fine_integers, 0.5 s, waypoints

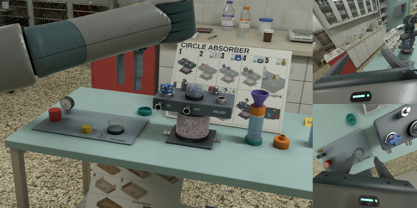R 635 -285 184, 0 -1 -100, -40 -91 1, 74. L 602 183 442, 83 -51 -20, -55 -82 -17, 128. Base. Camera -390 -825 575, 85 37 -37, 41 -91 3
63544,-28524,18371,30656,-6459,-32,7389,60155,18283,44249,21187,-8086,18135,12800,0,0,0

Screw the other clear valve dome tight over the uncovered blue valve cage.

62171,-24210,9371,31380,-475,-18,7389,60127,18244,44277,21175,-8098,18141,12800,21,1,1
